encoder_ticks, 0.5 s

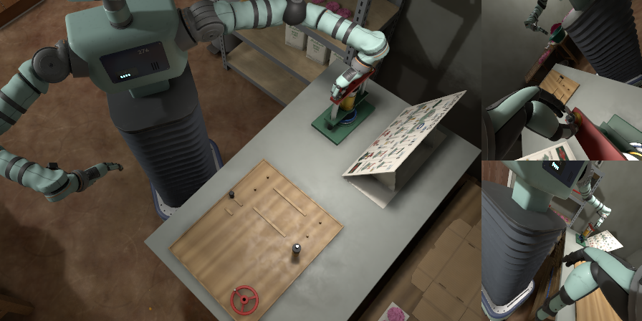R joints 48 71 -53 113 147 -88 -31, 311 -199 286, -27 0 -96, -25 97 7, 81, tips 13 -10 103, 18 89 104, 3 90 105. L joints -14 77 20 61 155 -121 -63, 240 636 262, 0 0 -100, -34 94 0, 26, tips 17 -20 105, 17 -59 106, 4 -58 105. Torso joints 356. Base. Camera 976 129 1447, -44 8 -89, 28 96 -6
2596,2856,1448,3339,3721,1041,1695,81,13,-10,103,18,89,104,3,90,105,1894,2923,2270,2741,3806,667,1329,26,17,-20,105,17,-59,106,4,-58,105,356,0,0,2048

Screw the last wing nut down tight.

2597,2855,1448,3338,3721,1041,1695,81,13,-10,103,18,89,104,3,90,105,1819,2903,2339,2796,3750,783,1386,11,1,-25,102,20,-53,105,4,-57,105,356,0,0,2048
